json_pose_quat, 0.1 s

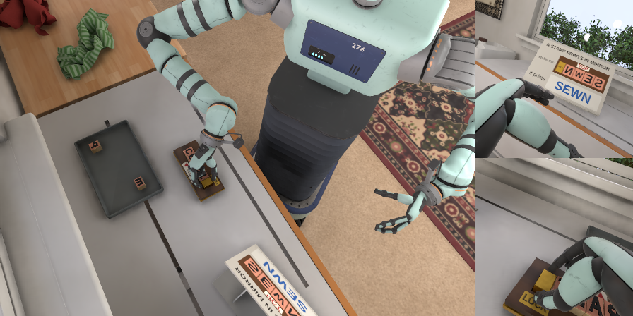R 471 -166 818, 26 38 -89, 86 -50 4, 19, tips 12 16 105, 13 60 105, 5 37 56. L 329 273 882, 33 -87 -36, -94 -33 -9, 81, tips 13 10 103, 18 -89 104, 3 -89 105. Base. Camera 731 44 1673, -39 -18 -90, -49 87 4
{"right": {"position": [0.471, -0.166, 0.818], "rotation": [0.103, -0.840, -0.487, -0.216], "gripper": 0.019, "thumb": [0.012, 0.016, 0.105], "index": [0.013, 0.060, 0.105], "middle": [0.005, 0.037, 0.056]}, "left": {"position": [0.329, 0.273, 0.882], "rotation": [0.299, 0.657, -0.498, 0.481], "gripper": 0.081, "thumb": [0.013, 0.010, 0.103], "index": [0.018, -0.089, 0.104], "middle": [0.003, -0.089, 0.105]}, "base": [0.000, 0.000, 0.000]}

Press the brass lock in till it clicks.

{"right": {"position": [0.470, -0.166, 0.818], "gripper": 0.023, "thumb": [0.013, 0.014, 0.105], "index": [0.013, 0.063, 0.105], "middle": [0.005, 0.037, 0.061]}}
